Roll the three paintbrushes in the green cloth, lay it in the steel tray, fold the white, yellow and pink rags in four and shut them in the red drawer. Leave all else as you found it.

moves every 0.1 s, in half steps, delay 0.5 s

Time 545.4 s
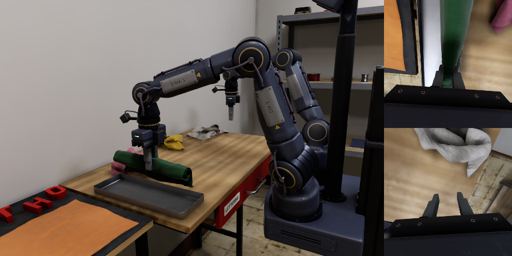C514 R548584622500600500520500598040e603509568 L464587460500600500551500586016e536504440

hold
hold
hold
L496504491489500505500
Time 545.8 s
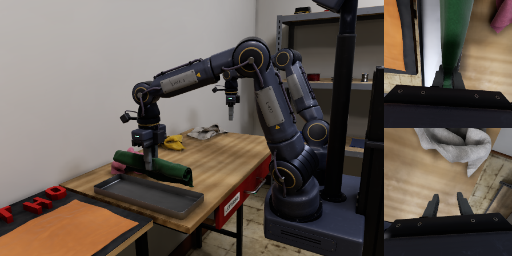C514 R548584622500600500520500598040e603509568 L464587460500600500551500586016e536504440

L490508483479500513500
L489510481476500515500
L489512481476500515500
L490514483476500515500
L491514484476500515500
L491514484478500514500
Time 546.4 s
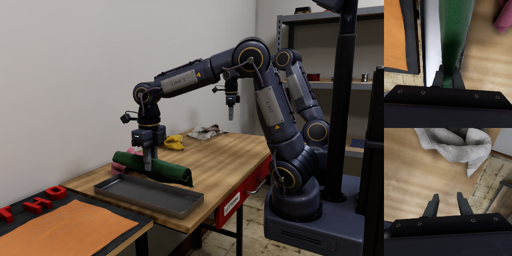C514 R548585622500600500520500598040e603509568 L463588459495600493551508585016e537504441

L492516486478500514500
L494518485478500514500
L493518488479500513500
L495520489479500513500
